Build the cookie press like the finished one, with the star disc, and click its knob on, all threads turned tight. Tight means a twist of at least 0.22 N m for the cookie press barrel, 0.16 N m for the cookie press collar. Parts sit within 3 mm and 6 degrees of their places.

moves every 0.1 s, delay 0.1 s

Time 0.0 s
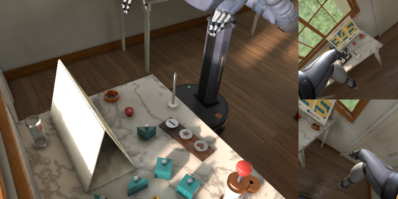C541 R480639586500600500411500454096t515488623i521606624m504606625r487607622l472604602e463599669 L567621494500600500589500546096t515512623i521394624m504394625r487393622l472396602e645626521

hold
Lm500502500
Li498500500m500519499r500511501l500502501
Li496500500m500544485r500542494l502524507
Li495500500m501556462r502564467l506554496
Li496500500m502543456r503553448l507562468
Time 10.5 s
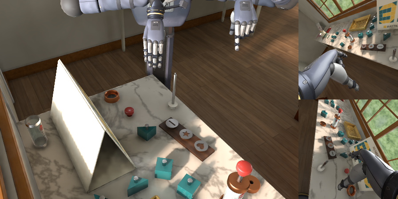C541 R505640473503600502493503400096t515488623i521606624m504606625r487607622l472604602e425600500 L574621471500600500507500600072t515512623i515395624m506456574r490460566l478461560e640606532

R505506510508502492500e495501502
R507506512510503490500e494505502
R508507515513505487500e491508503
R510506518515506485500e489507504
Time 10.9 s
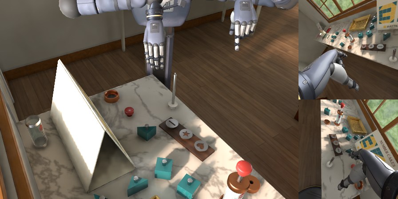C541 R509642478518597516490518402096t515488623i521606624m504606625r487607622l472604602e422602501 L574621471500600500507500600072t515512623i515395624m506456574r490460566l478461560e640606532

R512504521518507483500e488509505 Le501497501
R513501523520509481500e488512504
R514497525523511480500e486511506
R514493526526512478500e484512508
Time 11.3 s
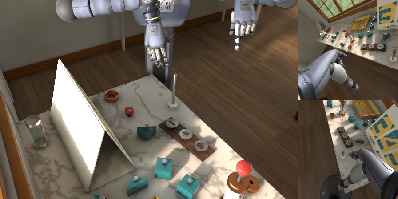C541 R516642489546580538487549414096t515488623i521606624m504606625r487607622l472604602e417606503 L574621471500600500507500600072t515512623i515395624m506456574r490460566l478461560e640604533

R515487525528514477500e483513509
R514481523531516477500e483514510
R513474520535518477500e484514510 Le500502497
R511467516538520476500e483514512
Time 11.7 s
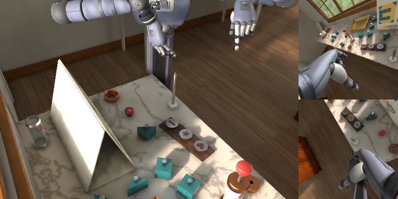C541 R523633499578537550493585448096t515488623i521606624m504606625r487607622l472604602e411611507 L574621471500600500507500600072t515512623i515395624m506456574r490460566l478461560e640605533

R507462510541521476500e482515514
R502457502544521477500e482515515
R497455494547522477500e480514517
R492455485549522478500e480514518
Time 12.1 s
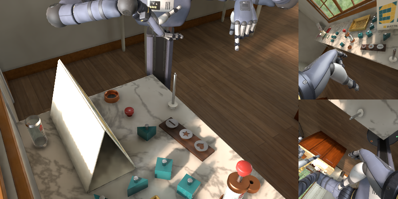C541 R526613500594480526519598508096t515488623i521606624m504606625r487607622l472604602e403617513 L574621471500600500507500600072t515512623i515395624m506456574r490460566l478461560e640605532

R486457476552522478500e482515519
R479461469554521478500e482513520
R472467462556520478500e482511521
R466474457557519478500e482510522
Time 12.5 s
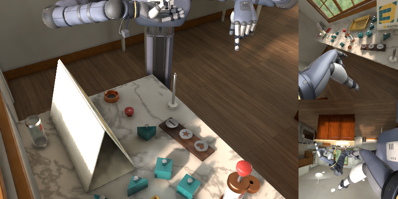C541 R517595485582453467557556560096t515488623i521606624m504606625r487607622l472604602e395622522 L574621471500600500507500600072t515512623i515395624m506456574r490460566l478461560e640605532

R460481453556519477500e482508523
R456487450555520476500e484503521
R454491450552522476500
R455495455547523478500
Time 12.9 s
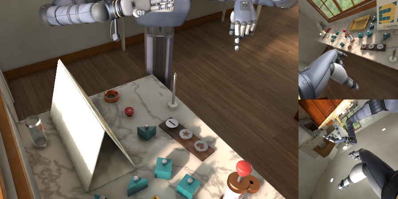C541 R497590462550480416582479554096t515488623i521606624m504606625r487607622l472604602e388622530 L574621471500600500507500600072t515512623i515395624m506456574r490460566l478461560e640605532

R456499462542522480500
R456504470539521482500
R456509477537522483500
R457515484536522483500
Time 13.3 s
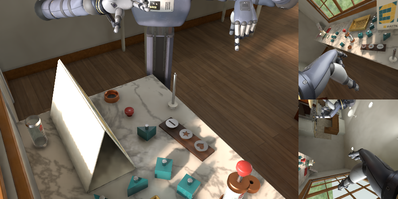C541 R477593448521525406579438501096t515488623i521606624m504606625r487607622l472604602e384617536 L574621471500600500507500600072t515512623i515395624m506456574r490460566l478461560e640605532

R459519492535521484500
R462522499533520485500
R464524506532520486500
R467525512530519488500
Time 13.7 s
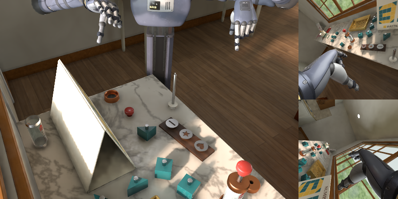C541 R460605448506566425555435447096t515488623i521606624m504606625r487607622l472604602e380613540 L574621471500600500507500600072t515512623i515395624m506456574r490460566l478461560e640605532

R469524517529518490500
R473522521527518491500
R475520524525517492500
R478519525523516494500
